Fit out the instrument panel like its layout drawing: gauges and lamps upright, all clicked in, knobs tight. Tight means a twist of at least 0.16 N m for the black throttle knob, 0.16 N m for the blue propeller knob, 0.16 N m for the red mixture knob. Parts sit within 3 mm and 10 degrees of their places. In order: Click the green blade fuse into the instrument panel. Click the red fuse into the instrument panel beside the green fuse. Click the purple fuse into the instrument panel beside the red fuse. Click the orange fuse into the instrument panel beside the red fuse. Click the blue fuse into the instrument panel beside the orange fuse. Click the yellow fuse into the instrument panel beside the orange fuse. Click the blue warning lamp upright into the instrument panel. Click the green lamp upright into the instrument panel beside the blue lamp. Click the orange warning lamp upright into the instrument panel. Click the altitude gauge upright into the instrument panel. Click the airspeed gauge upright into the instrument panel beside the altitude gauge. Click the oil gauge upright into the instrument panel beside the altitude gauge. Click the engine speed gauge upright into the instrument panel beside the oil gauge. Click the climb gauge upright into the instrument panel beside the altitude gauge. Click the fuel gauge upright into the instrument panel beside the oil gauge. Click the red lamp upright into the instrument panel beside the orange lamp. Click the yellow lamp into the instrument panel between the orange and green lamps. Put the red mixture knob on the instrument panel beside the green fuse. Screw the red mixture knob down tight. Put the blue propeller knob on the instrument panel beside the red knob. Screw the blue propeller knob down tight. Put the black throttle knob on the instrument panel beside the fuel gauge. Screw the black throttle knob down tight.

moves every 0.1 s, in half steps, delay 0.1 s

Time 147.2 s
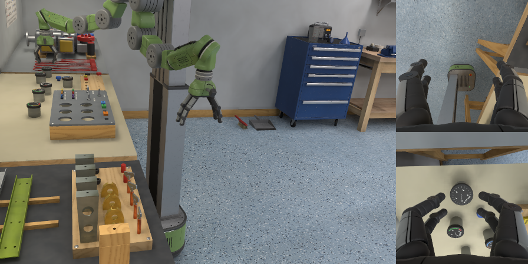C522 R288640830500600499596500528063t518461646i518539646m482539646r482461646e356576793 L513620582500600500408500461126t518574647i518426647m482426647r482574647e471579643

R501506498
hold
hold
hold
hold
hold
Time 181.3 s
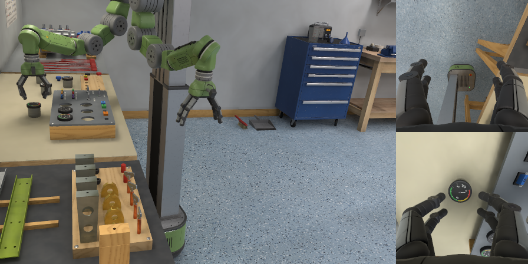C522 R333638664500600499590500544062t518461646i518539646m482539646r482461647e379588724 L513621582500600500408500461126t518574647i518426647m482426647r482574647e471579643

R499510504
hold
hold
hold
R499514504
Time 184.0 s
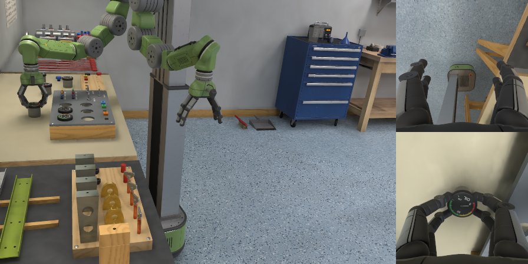C522 R332648665500600500590500543036t520475645i518527645m482529646r482472646e380591725 L513621582500600500408500461126t518574647i518426647m482426647r482574647e471579643

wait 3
R502490501
R502480501500502500500
R504464501500510500500
R509450501500518500500
R516442499500524500500
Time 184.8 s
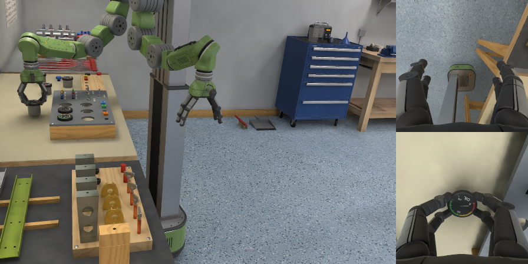C522 R332643665500600500592500539036t520475645i518527645m482529646r482472646e380590725 L513621582500600500408500461126t518574647i518426647m482426647r482574647e471579643

R527440497500530500500
R540444492500534500500
R553452489501534498500
R561462487501534498500
R567472487501534498500
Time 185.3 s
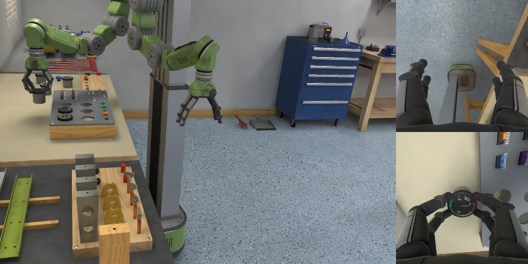C522 R342629662499600500599501511036t520475645i518527645m482529646r482472646e385588724 L513621582500600500408500461126t518574647i518426647m482426647r482574647e471579643

R571480484500536500500e528492498 Le501502498
R572486486500536500500
R574492487500534497500
R572494486500534497500
R572496483501534498500
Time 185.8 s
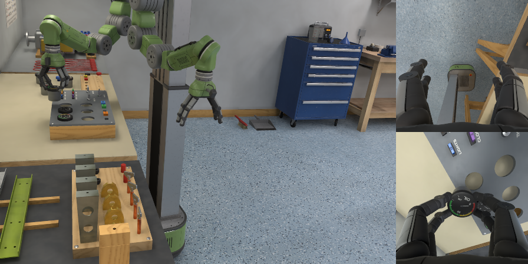C522 R362625658500600500597500477036t520475645i518527645m482529646r482472646e393588724 L513621582500600500408500461126t518574647i518426647m482426647r482574647e471579643

R572498483500534500500
R572500486500534500500
R572500486498534499500i501448468m501447468r501552468
R572500486498534499500i501448468m501447468r501552468
R569500486500534500500i501448468m501447468r501552468
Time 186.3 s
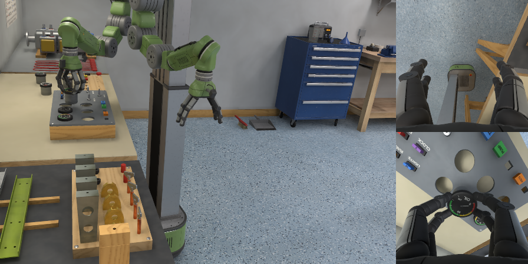C522 R381625652499600500585500447036t520475645i518527645m482529646r482472646e400590722 L513621582500600500408500461126t518574647i518426647m482426647r482574647e471579643

R561502487501530498500i501448468m501447468r501552468
R551506490500524497500i502448468m502447468r502552468
R534510495498514499500i502448468m502447468r502552468
R516512499498506499500i502448468m502447468r502552468
R504508501i502448468m502447468r502552468
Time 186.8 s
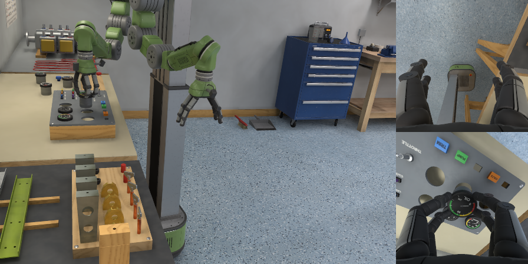C522 R394627649500600500571500430036t520475645i518527645m482529646r482472646e404593721 L513621582500600500408500461126t518574647i518426647m482426647r482574647e471579643

Ri502448468m502447468r502552468
R500498503500500500500i502448468m502447468r502552468
Ri502448468m502447468r502552468
Ri502448468m502447468r502552468
Ri502448468m502447468r502552468
R500500503i502448468m502447468r502552468
R500508503i502448468m502447468r502552468
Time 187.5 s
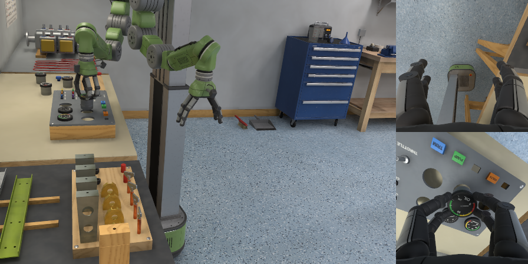C522 R395628649500600500571500429036t520475645i518527645m482529646r482472646e404593721 L513621582500600500408500461126t518574647i518426647m482426647r482574647e471579643

R500516503i502448468m502447468r502552468
R500518503i502448468m502447468r502552468
R500518503i502448468m502447468r502552468
R500518503i502448468m502447468r502552468
R500516503i502448468m502447468r502552468
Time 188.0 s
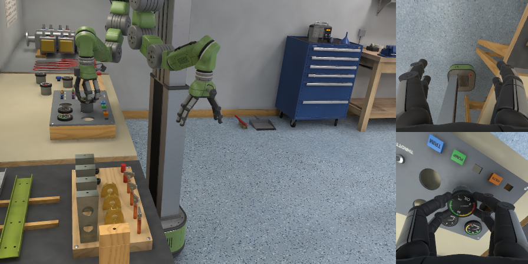C522 R395633649500600500571500429036t520475645i518527645m482529646r482472646e404596722 L513621582500600500408500461126t518574647i518426647m482426647r482574647e471579643

R500510503i502448468m502447468r502552468
Ri502448468m502447468r502552468
Ri502448468m502447468r502552468
Ri502448468m502447468r502552468
R500500503i503448468m503447468r503552468
R500514503i503448468m503447468r503552468
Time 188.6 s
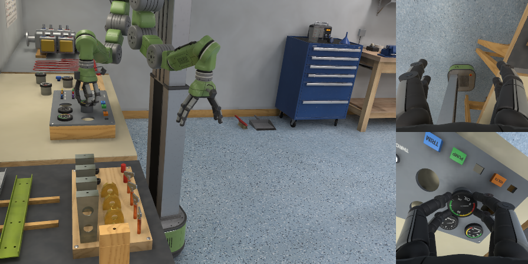C522 R395636649500600500571500429036t520475645i518527645m482529646r482472646e404597722 L513621582500600500408500461126t518574647i518426647m482426647r482574647e471579643

R500528503i503448468m503447468r503552468
R500530503i503448468m503447468r503552468
R500526503t499528488i502458479m502457479r502543479
R500516503t499510497i501484496m501484496r501516496
R500506503t500499500i500500501m500500501r500500501
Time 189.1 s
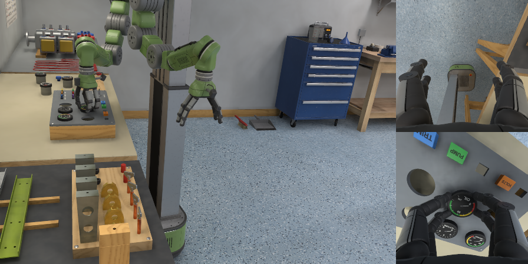C522 R395643649500600500571500429038t520474645i518528646m482530646r482471646e405599723 L513621582500600500408500461126t518574647i518426647m482426647r482574647e471579643

Rt500499500i500501500m500501500r500499500
Rt500499500i500501500m500501500r500499500
Rt500499499i500501499m500501499r500499499
Rt500496500i500504500m500504500r500496500
R499490502t499494501i500505500m500505500r500496500
R499478502i500506500m500505500r500496500
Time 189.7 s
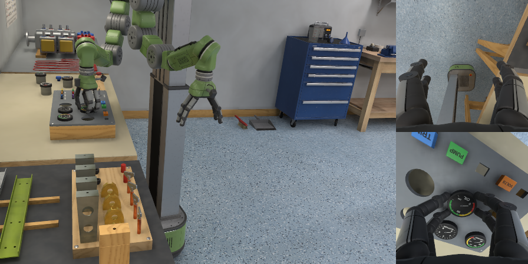C522 R395642649500600500571500430047t520469645i518532646m482533646r482467646e405599723 L513621582500600500408500461126t518574647i518426647m482426647r482574647e471579643

R500476500i500503500m500501500r500498500
R500484503t499502501i500497501m500497501r500503501
R500494503t500508501i500490501m500491501r500509501
R500500503t500507500i500492500r500507500
Rt500511497i500485496m500484496r500516496
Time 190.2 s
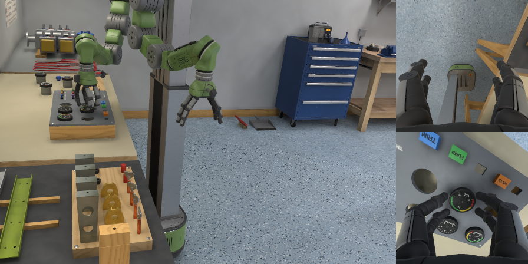C522 R395639649500600500571500430040t519472647i518528647m482530647r482471647e405598723 L513621582500600500408500461126t518574647i518426647m482426647r482574647e471579643

R499500502t500503500i500498500m500498500r500502500
Rt500504499i500495499m500494499r500505499
Rt500516495i500478492m500477492r500522492
R502502501t500500501i500501501m500500501r500499501
R502506501
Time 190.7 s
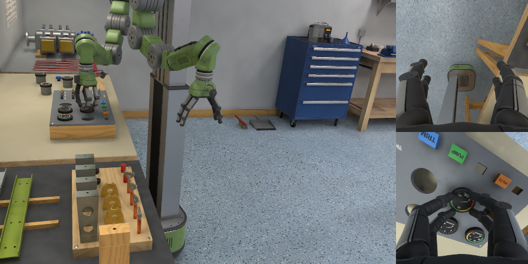C522 R395639649500600500571500429010t519485643i518512642m482511642r482488642e404598723 L513621582500600500408500461126t518574647i518426647m482426647r482574647e471579643

R500512503t500491503
R499520504t500496501m500506501
R501536506t500496501i500504501m500506501r500496501
R498546506t500496501i500506501r500496501
R498548506t500496502i500507502m500507502r500496502
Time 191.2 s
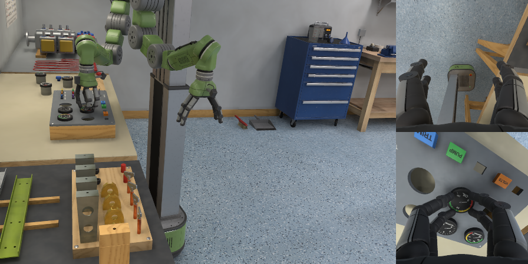C522 R395640648499600499571500429026t519478645i518520645m482520645r482478645e405598722 L514620583500600500408500461126t518574647i518426647m482426647r482574647e471579643

R498544506r500495502
R497528508t500499501i500500501m500499500r500502500
R497512508t500502500i500496500m500496499r500506499
R497502508t500499500i500499500m500499500r500502500
R500496507t500494501i500507501m500506501r500495501
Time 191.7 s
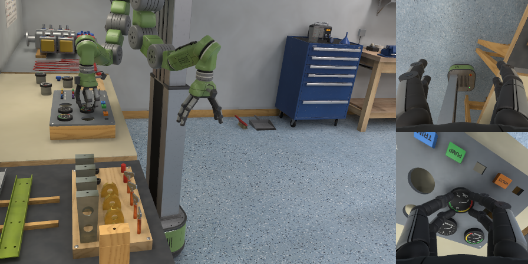C522 R395640648500600500571501429025t519478645i518519645m482519645r482480645e405598722 L513621582500600500408500461126t518574647i518426647m482426647r482574647e471579643

R499496509t500491502i500512502m500512502r500489502
R500496507i500511502m500511502r500489502
Rm500507501
R502500501i500503500
R500508500r500499500
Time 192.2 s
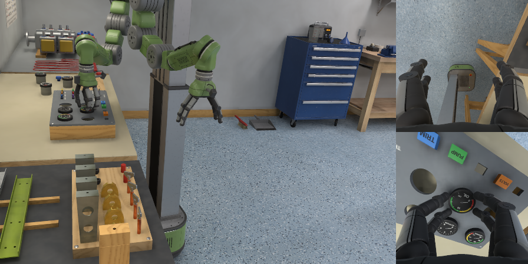C522 R395640649500600500571500429046t519469647i518531647m482531647r482469647e405598723 L513620582500600500408500461126t518574647i518426647m482426647r482574647e471579643

R499516502t500503500i500497500m500497500r500504500
R500516503t500506500i500495500m500495500r500506500
R500508503t500501500i500495500m500495500r500501500
Rt500509497i500489497m500488497r500513496
Rt499525491i500467487m500467487r500535486
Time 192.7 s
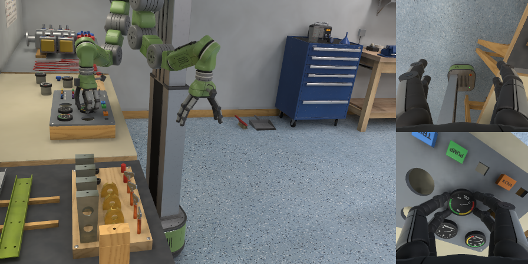C522 R395642649500600500571500429042t519470647i518529647m482529647r482470647e405598723 L513621582500600500408500461126t518574647i518426647m482426647r482574647e471579643

Rt499538481i500450471m500450471r500551470
Rt499540479i500447467m500447467r500554467
Rr500553467
hold
R500496503
R500492503
R502490501
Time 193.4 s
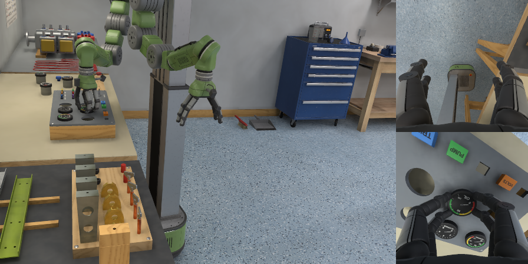C522 R395642649500600500571500429038t519474645i518527646m482527646r482473646e405599723 L513621582500600500408500461126t518574647i518426647m482426647r482574647e471579643

hold
hold
R502494501t499521492i500470488m500469488r500530488
R502498501t500499500i500499500m500499500r500501500
Ri500501500m500501500r500499500
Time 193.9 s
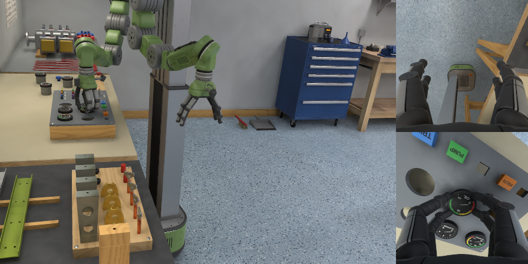C522 R395642649500600500571500429040t520472646i518528646m482528646r482472646e405599723 L513621582500600500408500461126t518574647i518426647m482426647r482574647e471579643

R500500503t500499500i500501500m500501500r500499500
Rt500499500i500501500m500501500
Rt500499500i500502500m500502500r500499500
Rt499496500i500505500m500505500r500496500
Rt499495500i500506500m500506500r500495500
Rt499495500i500504500m500504500
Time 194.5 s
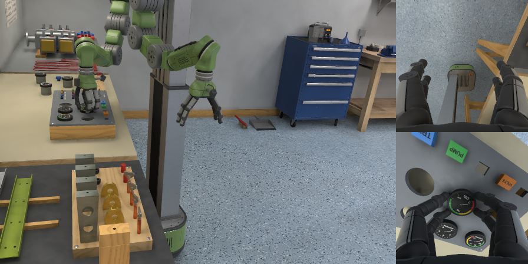C522 R395642649500600500571500429051t519466646i518534646m482534646r482467646e405599723 L513621582500600500408500461126t518574647i518426647m482426647r482574647e471579643

R500502503t499498500i500501500r500498500
hold
hold
R500496503t500501501
R500492503
R500482503
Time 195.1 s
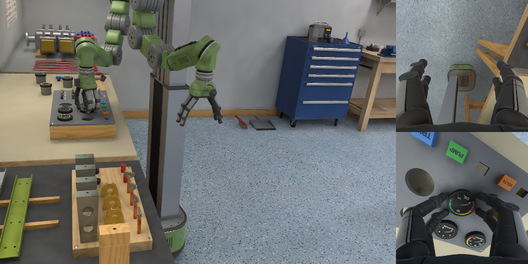C522 R395642649500600500571500429054t518465647i518535646m482535646r482465646e405598723 L513621582500600500408500461126t518574647i518426647m482426647r482574647e471579643

R496474505t500497500i500503500m500503500r500497500
R479472519t500495499i500504500m500504500r500496500
R456476537t500496499
R438484551t500498500
R427492560
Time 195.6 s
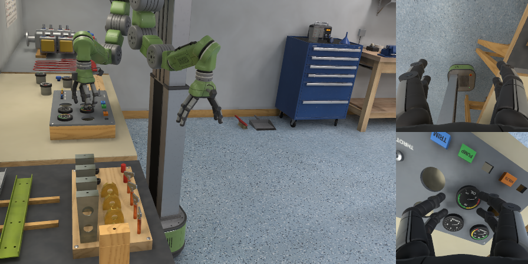C522 R388636654500600499571500430062t518461646i518538646m482538646r482461646e402599727 L513621582500600500408500461126t518574647i518426647m482426647r482574647e471579643

R420496566
R416498568
R413500568
R413500568
R415500569
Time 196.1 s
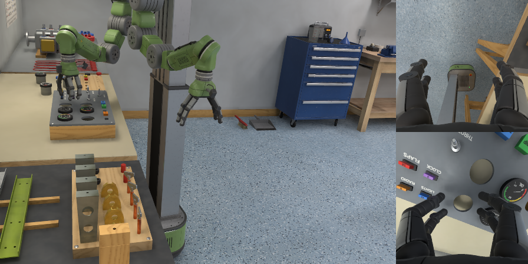C522 R366635672501600499571499430062t518460646i518539646m482539646r482461646e397600738 L513621582500600500408500461126t518574647i518426647m482426647r482574647e471579643

R415500569
R414500571
R416500572
R420500576
R425500579
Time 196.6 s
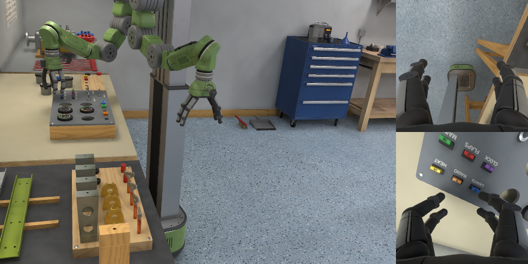C522 R341635693501600499571499430062t518460646i518539646m482539646r482461646e392599745 L513621582500600500408500461126t518574647i518426647m482426647r482574647e471579643

R429500584
R434498588
R440500593
R445500596
R450500600
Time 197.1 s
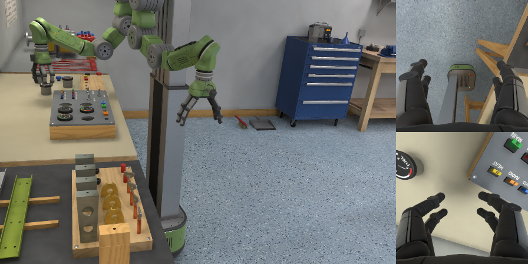C522 R323635717501600499571499430062t518460646i518539646m482539646r482461646e387598751 L513621582500600500408500461126t518574647i518426647m482426647r482574647e471579643

R456498602
R460498602
R460500602
R460500602
R460500602
